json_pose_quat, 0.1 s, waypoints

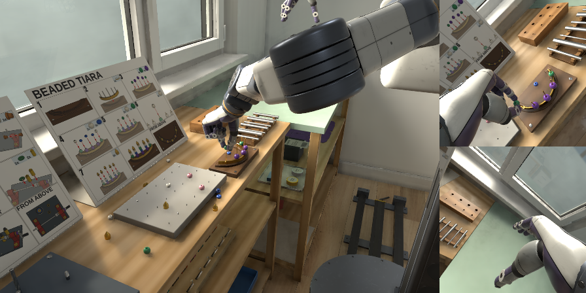R 431 -281 356, 0 0 -100, 100 0 0, 96, tips 15 -12 123, 21 106 124, 4 106 125, -13 107 122, -28 104 102. L 471 230 80, -4 -10 -99, -94 34 0, 2, tips 15 -34 124, 16 -58 126, 6 -43 69, -10 -41 61, -21 -40 55. Base. Camera 113 969 475, 41 -80 -44, -89 -45 -1
{"right": {"position": [0.431, -0.281, 0.356], "rotation": [0.000, 0.707, 0.707, 0.000], "gripper": 0.096, "thumb": [0.015, -0.012, 0.123], "index": [0.021, 0.106, 0.124], "middle": [0.004, 0.106, 0.125], "ring": [-0.013, 0.107, 0.122], "little": [-0.028, 0.104, 0.102]}, "left": {"position": [0.471, 0.230, 0.080], "rotation": [0.043, 0.573, -0.818, 0.031], "gripper": 0.002, "thumb": [0.015, -0.034, 0.124], "index": [0.016, -0.058, 0.126], "middle": [0.006, -0.043, 0.069], "ring": [-0.010, -0.041, 0.061], "little": [-0.021, -0.040, 0.055]}, "base": [0.000, 0.000, 0.000]}

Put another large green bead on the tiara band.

{"right": {"position": [0.431, -0.280, 0.356]}, "left": {"position": [0.471, 0.231, 0.076], "rotation": [0.043, 0.575, -0.816, 0.030], "gripper": 0.000, "thumb": [0.016, -0.037, 0.123], "index": [0.017, -0.054, 0.125], "little": [-0.021, -0.039, 0.057]}, "base": [0.000, -0.001, 0.000]}
